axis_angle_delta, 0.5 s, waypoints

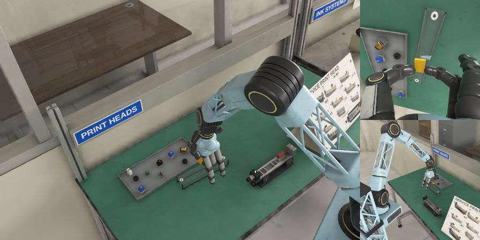R 700 -35 88, 16 3 -99, -96 25 -15, 19, tips 0 -22 158, 30 101 173, 0 20 160, -30 101 173. Base. Camera 107 789 1279, 47 -56 -68, -81 -57 -8

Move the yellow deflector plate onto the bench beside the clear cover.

position: 0.1 0.2 -1.2; rotation: -0.16 0.04 -0.99 10.6; gripper: 0.5; thumb: 0.0 0.4 -0.2; index: 0.0 0.0 0.0; middle: 0.0 -0.4 -0.1; ring: 0.0 0.0 0.0
base: 0.0 0.0 0.0
